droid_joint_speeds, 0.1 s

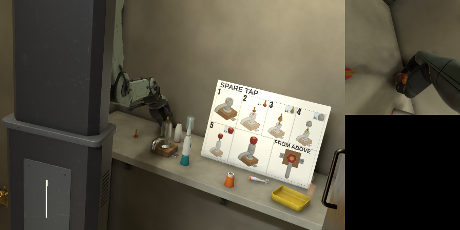R joints 2 10 71 -19 -37 -18, 660 -76 26, 14 -48 -87, 96 27 0, 20, tips 18 31 147, 20 85 149, 8 54 75, -13 52 67. Torso joints 828. Camera -1039 -495 758, 91 21 -36, 27 -96 11

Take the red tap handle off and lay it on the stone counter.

[-0.01, 0.01, -0.02, -0.08, 0.00, 0.13, 0.94, -0.010, -0.123, 0.030, -0.020, 0.169, 0.030, 0.000, 0.000, 0.000, 0.000, 0.000, 0.000, 0.000]
